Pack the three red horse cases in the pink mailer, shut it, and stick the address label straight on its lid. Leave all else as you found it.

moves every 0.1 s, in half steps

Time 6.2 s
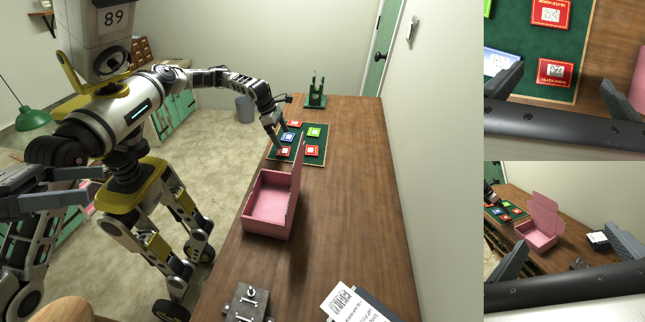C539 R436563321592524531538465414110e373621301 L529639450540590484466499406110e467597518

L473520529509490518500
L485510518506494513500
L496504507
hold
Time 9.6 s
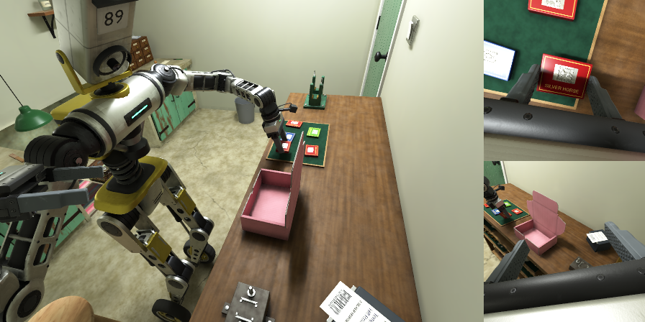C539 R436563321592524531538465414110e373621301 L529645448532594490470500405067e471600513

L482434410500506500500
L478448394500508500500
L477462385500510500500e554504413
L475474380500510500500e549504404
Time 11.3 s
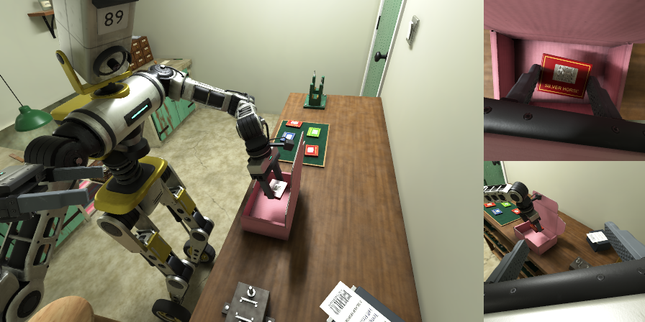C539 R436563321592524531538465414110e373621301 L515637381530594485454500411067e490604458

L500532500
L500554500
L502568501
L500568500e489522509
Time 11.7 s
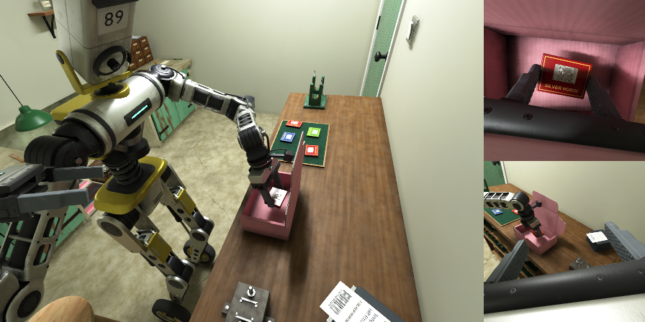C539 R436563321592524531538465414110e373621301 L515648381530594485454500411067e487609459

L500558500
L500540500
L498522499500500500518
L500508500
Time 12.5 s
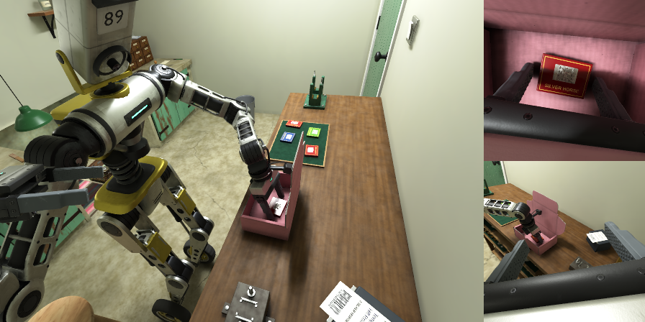C539 R436563321592524531538465414110e373621301 L515658381530594485455500411085e486612460

hold
hold
L497482501
L494462504
L492436510
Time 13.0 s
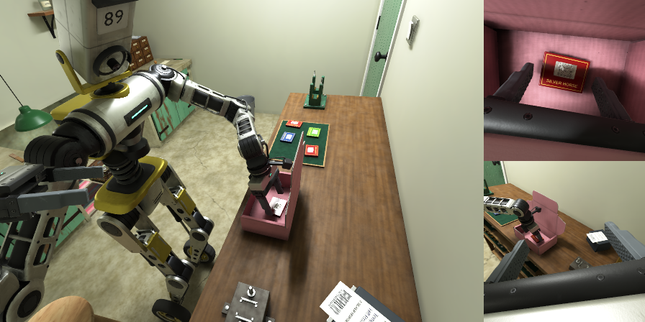C539 R436563321592524531538465414110e373621301 L514652382530594485454500411085e486611460

L494418517
L508418539500498500500
L526430561500496500500
L543452586500494500500
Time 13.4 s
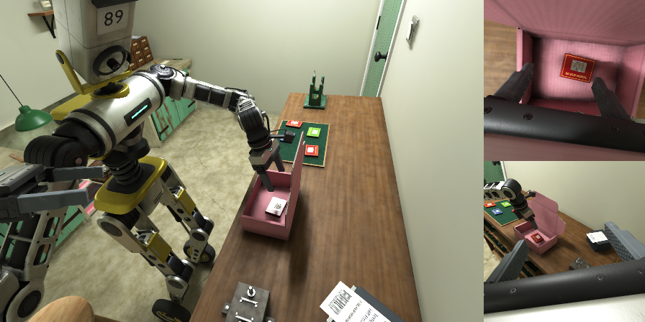C539 R436563320592524531538465414110e373621301 L517635392531594485456500410085e489605467

L553474602500492500500e498480583
L557488607498490499500e489482589
L559494608499490497507
L560502611501490498500
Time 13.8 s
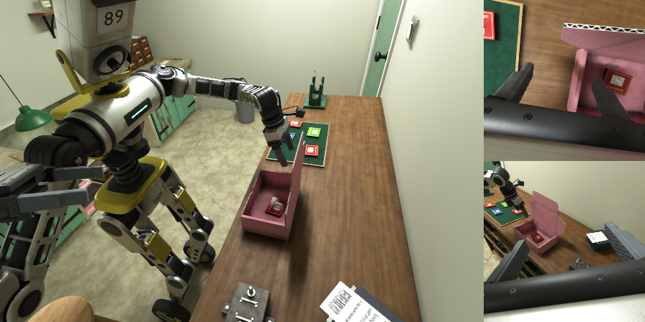C539 R436563321592524531538465414110e373621301 L528632413532594486462500407085e487601486

L562506611500488500500
L563512609500488500500
L562518605501490498500
L561528594501490498500
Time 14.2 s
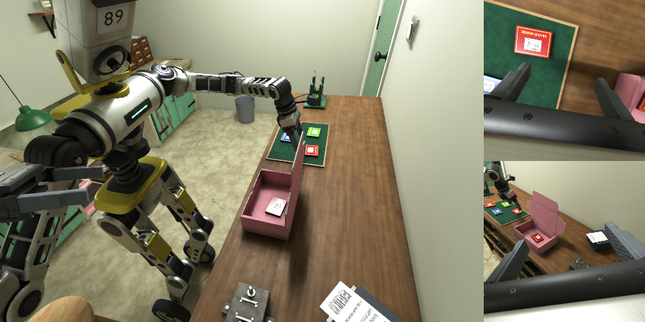C539 R436563321592524531538465414110e373621301 L544636440534593489471500404092e482599500

L557534582499492497500
L542532558501494498500
L527524534
L514514515
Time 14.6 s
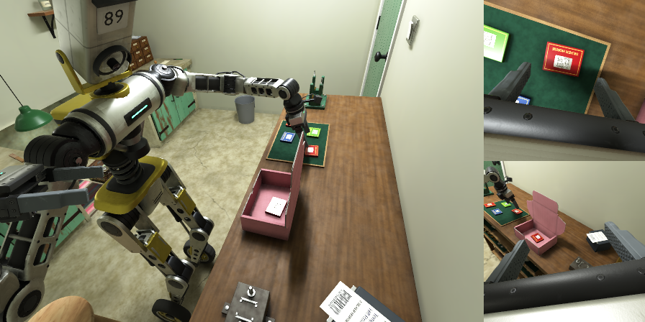C539 R436563321592524531538465414110e373621301 L552642451535593491474500403092e479600503

hold
hold
hold
L503508497
L508520496
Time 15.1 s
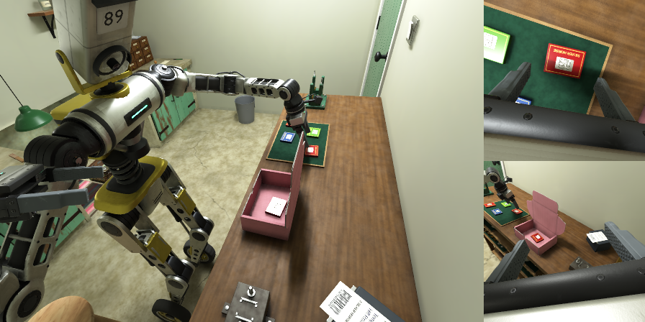C539 R436563321592524531538465414110e373621301 L553643451535593491474500403092e479600503

L512534496e503506491
L517542493e504508487
L517542493
L514540496
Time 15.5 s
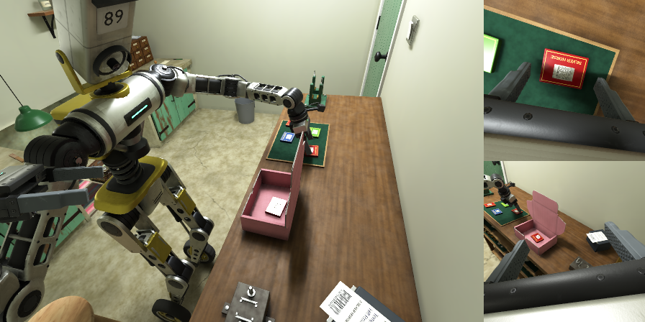C539 R436563321592524531538465414110e373621301 L556651450535593491474500403092e480602500

L511530497
L507518498
L503508499
hold
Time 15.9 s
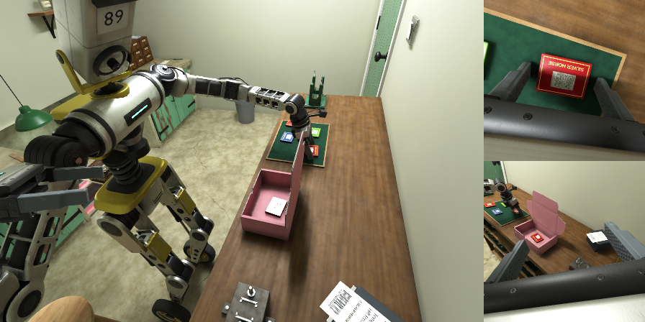C539 R436563321592524531538465414110e373621301 L558656450535593491474500403092e481604498

hold
L500500500498500499460
L500500500498500499460
L500500500500500500460
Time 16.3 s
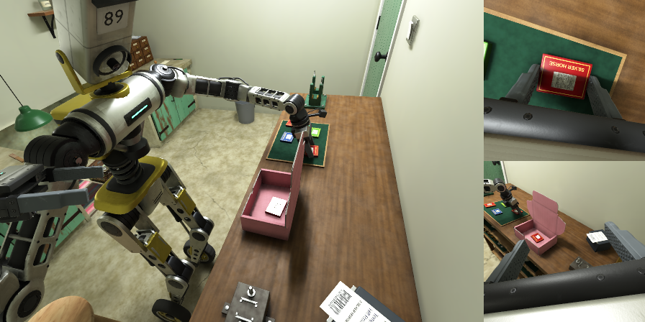C539 R436563321592524531538465414110e373621301 L558656450535593490474500403068e480604498

L500500500500500500490
L500498500500500500490
L500498500500500500490
hold
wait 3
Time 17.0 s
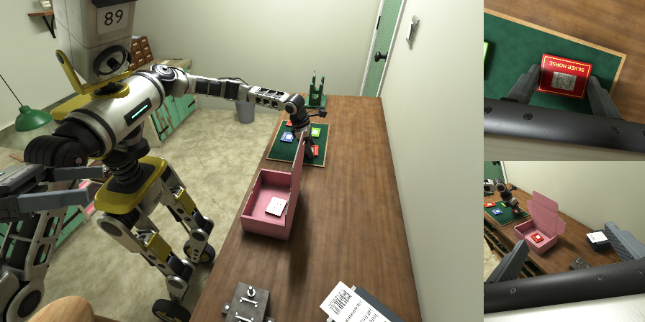C539 R436563321592524531538465414110e373621301 L558656450535593490474500403067e480604498

L498490499
L491478497
L474462489
L457452477500502500500
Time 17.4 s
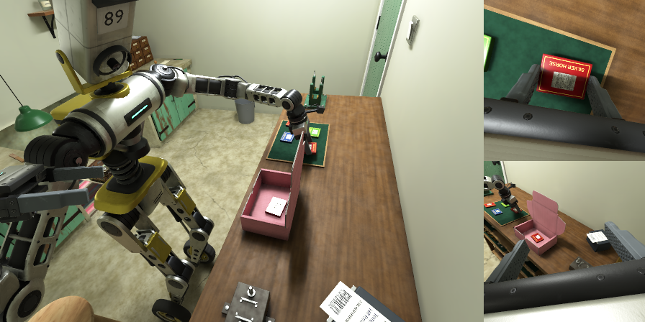C539 R436563321592524531538465414110e373621301 L554649448536593490474500403067e480603500

L441450457502504501500
L430456437501508503500
L428464424499510502500
L432472414500510500500
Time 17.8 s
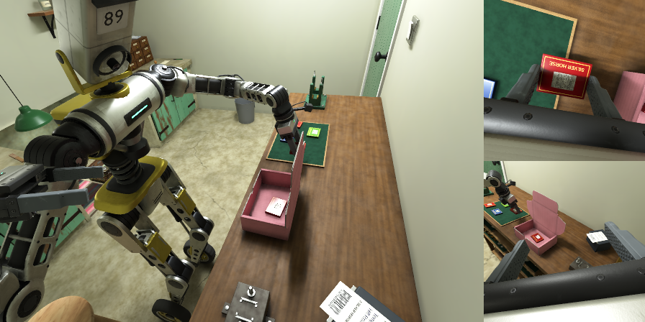C539 R436563321592524531538465414110e373621301 L541641436535593489469500405067e480602500

L436478407500508500500e523502457
L442480403499510502500
L445484399499510502500
L447488398500510500500
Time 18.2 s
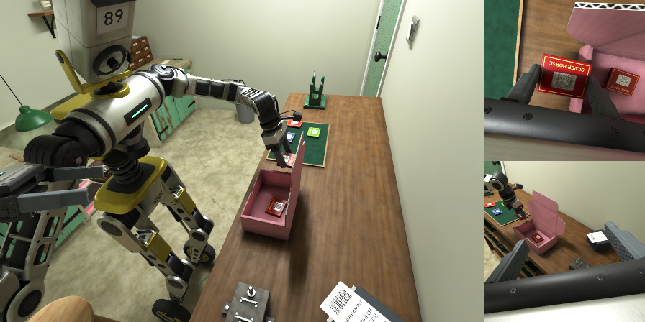C539 R436563321592524531538465414110e373621301 L526636412534593486462500408067e485603488

L450490397500510500500
L454492396500510500500
L461500401500508500500
L471506408498506499500
